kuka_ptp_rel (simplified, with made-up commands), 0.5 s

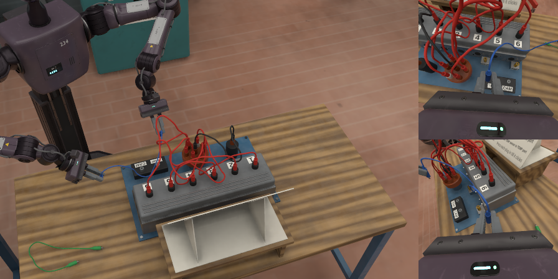R joints 47 66 -62 114 -34 -9 -102, 539 -135 203, 52 57 -63, 69 -72 -9, 12. L joints 108 59 -121 123 -41 -26 -56, 525 167 221, 60 -20 -77, -34 -94 -2, 12. Torso joints 800. Base. Camera 1548 -531 1590, -47 45 -76, 68 73 1

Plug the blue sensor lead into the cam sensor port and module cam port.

R: PTP_REL {A1 -4.11, A2 -2.72, A3 -0.86, A4 -14.00, A5 14.46, A6 12.28, A7 -13.76}
R: GRIP(0.5)
L: PTP_REL {A1 -13.48, A2 -11.22, A3 -5.69, A4 -9.81, A5 30.64, A6 -23.36, A7 -5.81}
L: GRIP(0.0)
SET_torso({t1 -1.4})
